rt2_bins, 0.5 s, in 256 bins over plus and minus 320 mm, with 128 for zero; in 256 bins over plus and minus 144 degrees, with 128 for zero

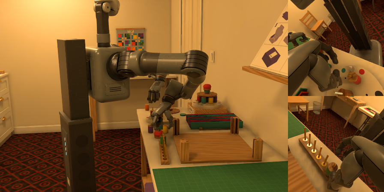R 247 -226 88, 2 -27 -96, -100 -1 -2, 27, tips 17 16 109, 27 75 109, 6 44 67, -13 41 60. L 399 154 120, -3 0 -100, 77 63 -2, 6, tips 17 -30 107, 25 -61 109, 6 -44 67, -13 -41 60. Base. Camera -427 -1402 560, 43 88 -22, 90 -44 -2

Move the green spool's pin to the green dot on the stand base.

0 138 115 146 141 129 123 177 128 128 128 128 128 128 128 128 130 128 128 130 110 79 134 128 127 119 239 128 128 128 128 128 128 128 128 130 128 129 130 128 128 128
